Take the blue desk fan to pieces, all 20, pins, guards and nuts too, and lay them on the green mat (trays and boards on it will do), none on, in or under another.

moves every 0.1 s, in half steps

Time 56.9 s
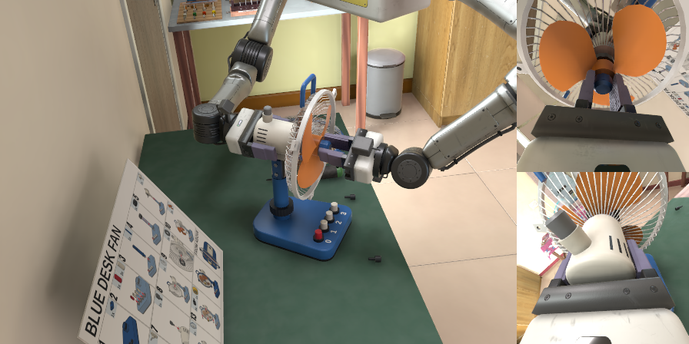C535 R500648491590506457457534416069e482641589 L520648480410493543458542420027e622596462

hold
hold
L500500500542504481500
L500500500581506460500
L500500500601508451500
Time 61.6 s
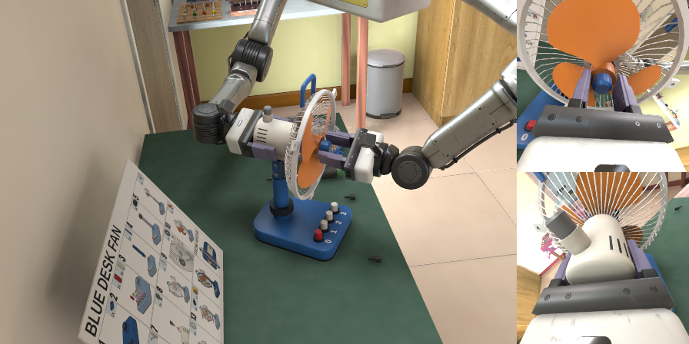C535 R500648491590506457457534416069e482641589 L521648481410493543542462582038e619592460

L502502499395492551500
L500502500395490551500
L498500501394490549500
L500500500394492549500
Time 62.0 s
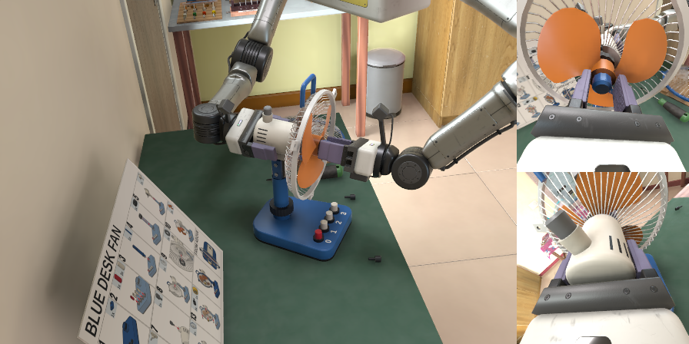C535 R500648491590506457457534416069e482641589 L521648481410493543536543583038e620593460

L500500500394492549500e500500500
L500500500395492551500
L500500500395492551500
L500500500393492550500
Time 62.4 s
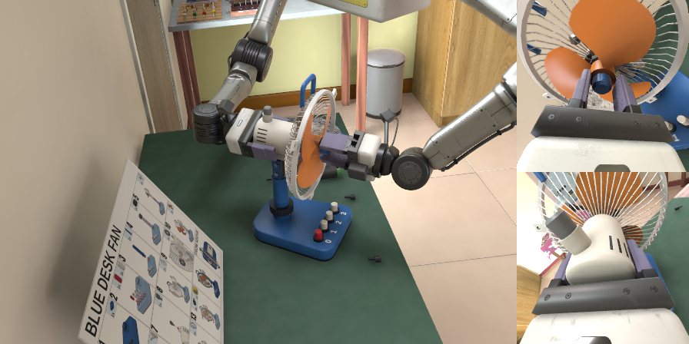C535 R500648491590506457457534416069e482641589 L521648480410493543506596528038e620594461

L500500500394492549500
L500500500394492549500
L500500500394492549500
L500500500397492550463
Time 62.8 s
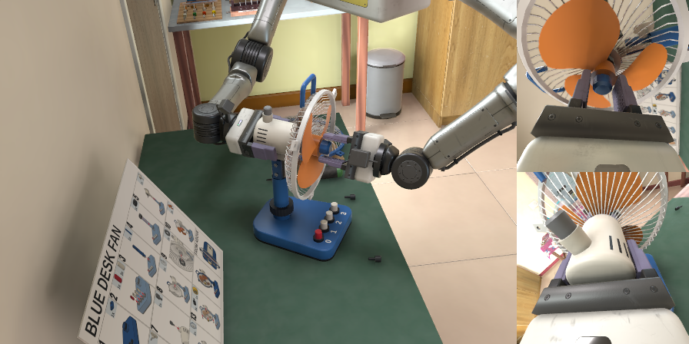C535 R500648491590506457457534416069e482641589 L521648481410493543476590463038e621595462

L500500500402492547500
L500500500413492541500
L500500500445496525500
hold
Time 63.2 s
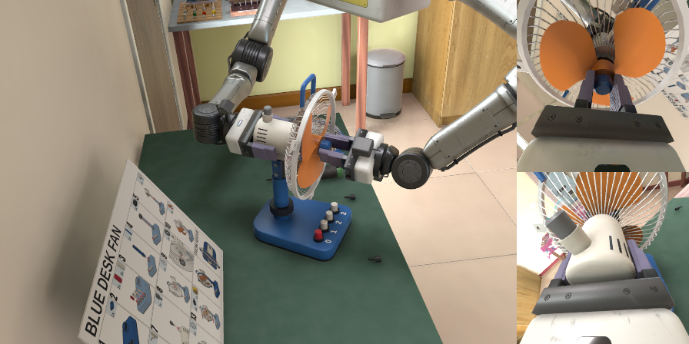C535 R500648491590506457457534416069e482641589 L521648480410493543458544420027e622596462

L500500500497500502500
hold
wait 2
L500500500542504481500
L500500500582506462500
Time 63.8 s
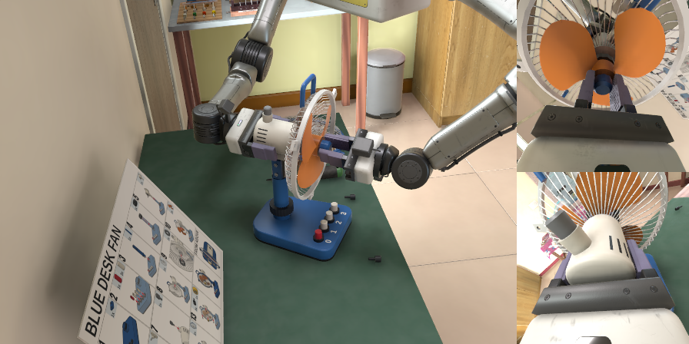C535 R500648491590506457457534416069e482641589 L521648480410493543460553425027e622596462

L500500500602508453500
L500500500606508451500e492490493
L500500500606508451500
L500500500605508449500
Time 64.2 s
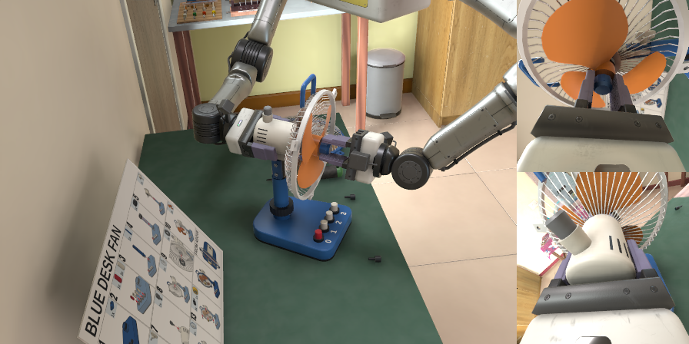C535 R500648491590506457457534416069e482641589 L521648480410493543485598486027e621594461

L500500500606508448500
L500502500606508448500
L500502500605508449500
L500502500605508449500
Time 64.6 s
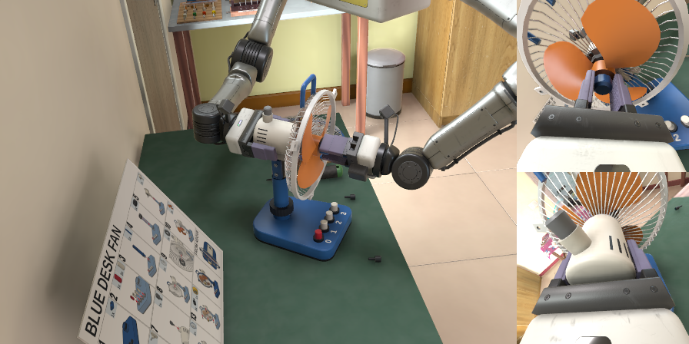C535 R500648491590506457457534416069e482641589 L521648480410493543521579558027e620593461

L501502502605508449500
L501502502606508448500
L501502502606508448500
L501502502606510448500
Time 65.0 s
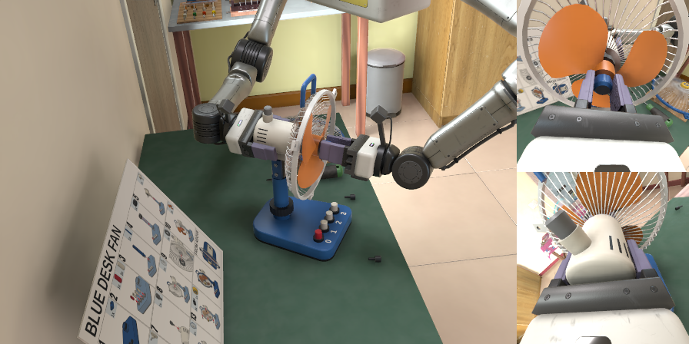C535 R500648491590506457457534416069e482641589 L521647480410493542542507590027e620592460

L501502502605510449500
L501502502606510451500
L501502502606510451500e490492494
L501502502606510451500
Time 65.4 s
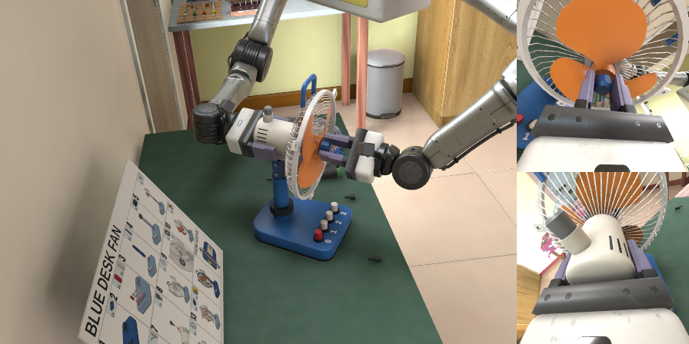C535 R500648491590507457457534416069e482641589 L521648480410493542535430563027e618591459

L501500502605510449500
L501500502607510450500
L501500502606510451500
L501500502606508451500
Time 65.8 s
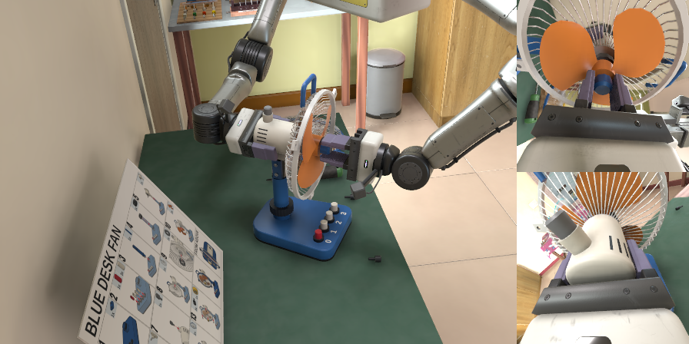C535 R500648491590506457458534416069e482641589 L521648480410493543504400493027e617590459

L501500502606508451500
L501500502606508451510
L502500499600508454500
L502498499587508459500
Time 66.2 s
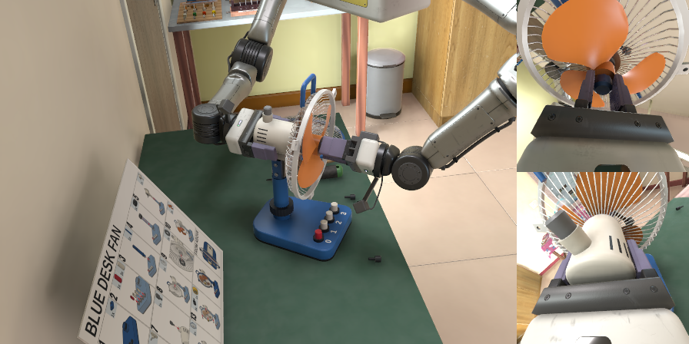C535 R500648491590506457458534416069e482641589 L521648480410493543471435429031e616589458

L500500500554504474500
L500500500
hold
hold
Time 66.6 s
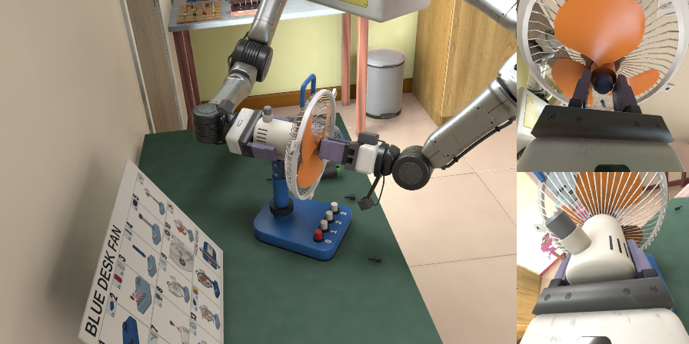C535 R500648491590506457457534416069e482641589 L521648480410494543463458417037e616589458

hold
hold
L500500500463498519500
L500500500424494537500
L500500500404492546500
